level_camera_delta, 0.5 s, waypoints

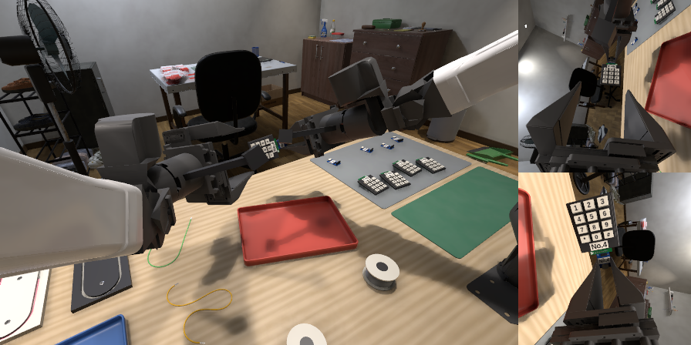R 45 248 499, -55 47 69, -27 -88 39, 19. L -35 207 383, 43 20 88, 16 94 -29, 75. Camera 396, -2 54 84, 100 4 0

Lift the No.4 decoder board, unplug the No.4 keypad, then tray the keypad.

R500500500500500500490 L507528533490501490500
